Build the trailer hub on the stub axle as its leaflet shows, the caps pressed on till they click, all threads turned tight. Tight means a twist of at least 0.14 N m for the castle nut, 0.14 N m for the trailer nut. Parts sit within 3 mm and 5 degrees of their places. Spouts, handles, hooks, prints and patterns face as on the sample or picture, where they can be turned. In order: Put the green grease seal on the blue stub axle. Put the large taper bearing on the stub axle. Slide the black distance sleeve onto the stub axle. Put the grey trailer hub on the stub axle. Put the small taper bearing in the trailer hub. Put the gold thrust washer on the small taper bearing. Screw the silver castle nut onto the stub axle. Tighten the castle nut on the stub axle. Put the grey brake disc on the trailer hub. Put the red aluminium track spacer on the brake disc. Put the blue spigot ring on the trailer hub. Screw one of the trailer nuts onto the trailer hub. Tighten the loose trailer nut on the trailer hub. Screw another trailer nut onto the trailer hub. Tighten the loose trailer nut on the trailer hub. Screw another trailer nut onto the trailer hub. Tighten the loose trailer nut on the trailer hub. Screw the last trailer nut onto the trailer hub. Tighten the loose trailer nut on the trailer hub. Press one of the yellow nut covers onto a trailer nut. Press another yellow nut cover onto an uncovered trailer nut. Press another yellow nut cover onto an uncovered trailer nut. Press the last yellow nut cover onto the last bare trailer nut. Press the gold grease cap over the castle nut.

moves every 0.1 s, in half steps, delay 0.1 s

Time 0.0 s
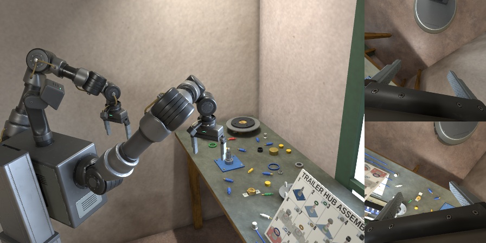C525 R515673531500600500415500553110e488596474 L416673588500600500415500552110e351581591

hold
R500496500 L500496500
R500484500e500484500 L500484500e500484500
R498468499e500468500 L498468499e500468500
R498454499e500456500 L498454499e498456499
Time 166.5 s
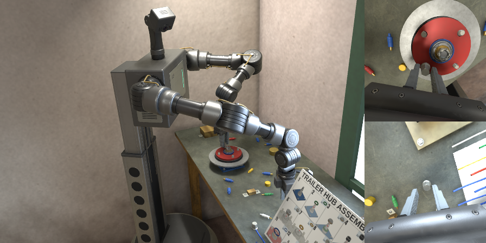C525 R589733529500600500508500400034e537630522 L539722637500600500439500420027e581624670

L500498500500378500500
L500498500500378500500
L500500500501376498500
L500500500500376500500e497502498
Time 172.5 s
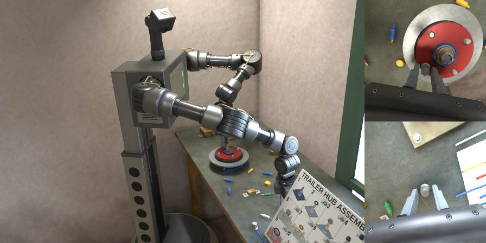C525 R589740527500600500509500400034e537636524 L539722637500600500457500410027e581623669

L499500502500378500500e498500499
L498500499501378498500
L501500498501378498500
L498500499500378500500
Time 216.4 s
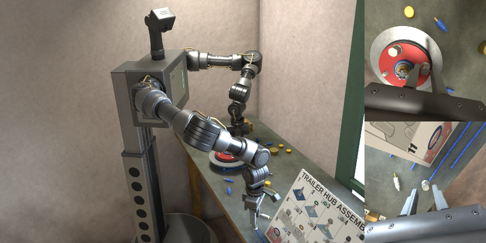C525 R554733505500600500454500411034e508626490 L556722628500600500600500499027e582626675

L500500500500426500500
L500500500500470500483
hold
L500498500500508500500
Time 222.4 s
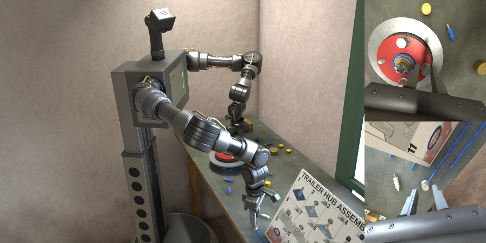C525 R554733505500600500454500411034e508626490 L556722628500600500596500528027e582627675

hold
L500500500500510500500
L500500500500550500500
L498500499500594500500
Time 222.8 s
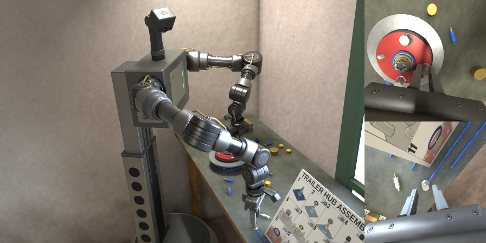C525 R554733505500600500454500411034e508626490 L556722628500600500596500528017e582627675

L498500499500618500500e498482489
L498500499500622500500
L497500500500624500500
Re500500500 L497500500500624500500e499482492
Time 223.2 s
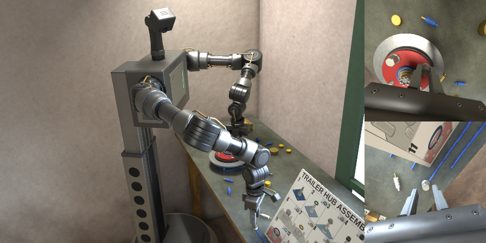C525 R554733505500600500454500411034e508626490 L556722628500600500586500449017e582624674

L497500500500624500500
L497500500500624500500
L497500500500624500500
L497500500500624500500e497482488
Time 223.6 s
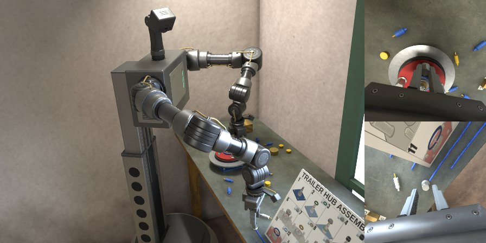C525 R554733505500600500454500411034e508626490 L556722628500600500515500401017e582621672

L497500500500626500500
L497500500500624500500
L497500500500622500500e495480484
L497500500500624500500
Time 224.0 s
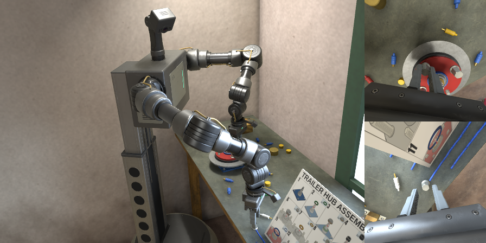C525 R554733505500600500454500411034e508626490 L556722628500600500433500426017e582618671

L499500502500624500500
L499500502500626500500
L499500502500624500500
L499500502500624500500e500494497
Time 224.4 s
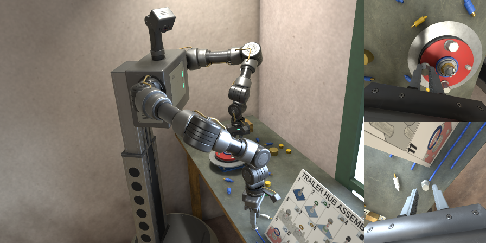C525 R554733505500600500454500411034e508626490 L556722627500600500400500505017e581614668

L499500502500624500500
L499500502500624500500
L499500502500624500500e500498500
L499500502500622500500e502510507
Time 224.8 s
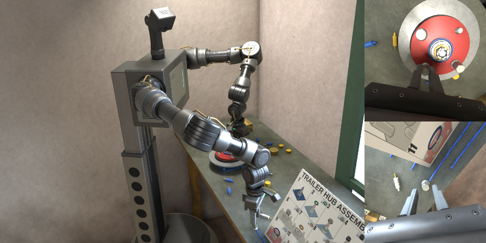C525 R554733505500600500454500411034e508626490 L556722628500600500441500580017e580612666

L499500502500622500500
L500500500500616500500
L500500500500576500500
L500500500500530500500
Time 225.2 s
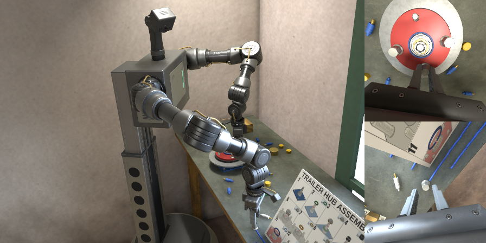C525 R554733505500600500454500411034e508626490 L556722628500600500518500598017e580612666

hold
hold
R498516499500496500500 L500500500500500500510
R497532500500494500500 L500500500500490500500
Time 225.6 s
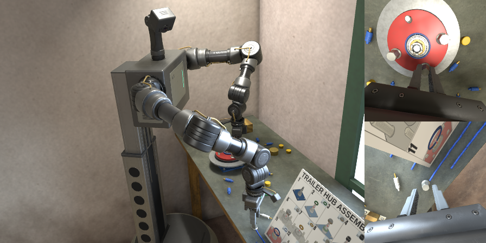C525 R554733505500600500454500411034e508626490 L556722628500600500524500597017e580612666

R497536500500494500500 L500500500500450500500
R500528500 L500500500500406500500
R500516500 L499500502500384500500
L499500502498378499500
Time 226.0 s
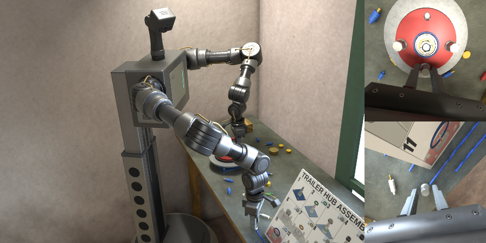C525 R554740505500600500457500410034e509630491 L556722627500600500480500598027e581613667

L500498500498378499500e503514510
L500500500500380500500
L500500500500378500500
L500500500500378500500
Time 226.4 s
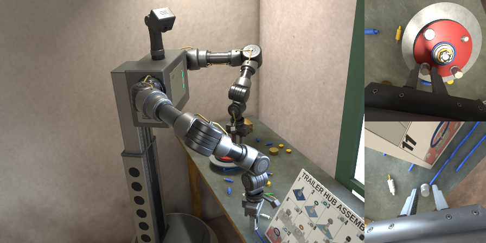C525 R554740505500600500457500410034e509630491 L556722628500600500413500549027e581617670

L500500500500376500500e504516508
L500500500500378500500
L499500502500380500500
L499500502500378500500e501514506
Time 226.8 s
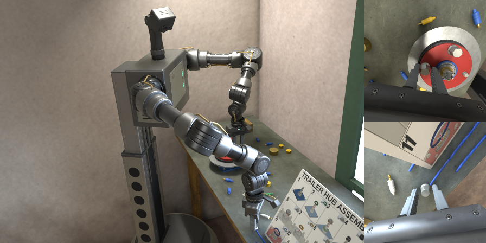C525 R554740505500600500457500410034e509630491 L556722628500600500407500464027e582621672

L500500500500378500500
L500500500500378500500
L500500500500380500500
L500500500501378498500
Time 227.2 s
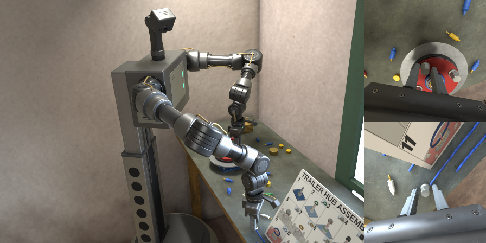C525 R554740505500600500457500410034e509630491 L556722628500600500467500406027e582624674

L500500500501376498500e500512503
L500500500500376500500
L500500500500378500500e500494497
L500500500500378500500e499490494
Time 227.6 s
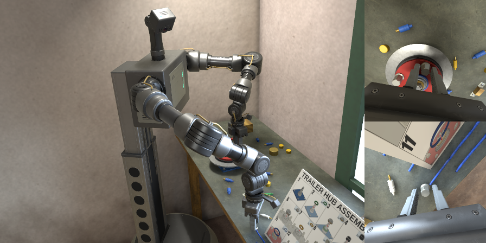C525 R554740505500600500457500410034e509630491 L556722628500600500551500414027e582627675

L500498500500378500500
L499500502500378500500e501512508
L499500502500376500500e500498497
L500500500500386500500e501486496
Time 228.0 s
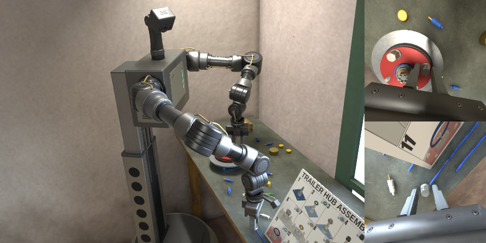C525 R554740505500600500457500410034e509630491 L556722628500600500599500484027e582627675

L498500499500426500500
L500500500500470500483
hold
L502500501500510500500
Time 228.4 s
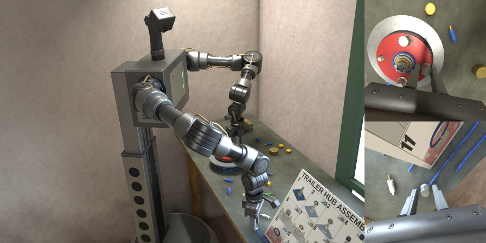C525 R554740505500600500457500410034e509630491 L556722628500600500596500528018e582626674

L499500502500550500500
L499500502500592500500e499484492
L499500502500614500500
L499500502500622500500
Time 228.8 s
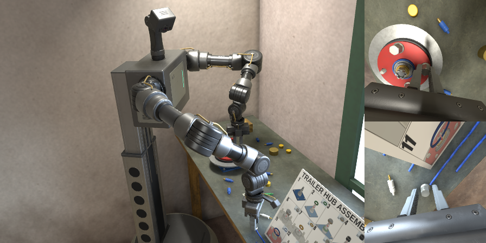C525 R554740505500600500457500410034e509630491 L556722628500600500599500485017e582625674

L499500502500622500500
L499500502500622500500e499480487
L499500502500622500500
L499500502500622500500
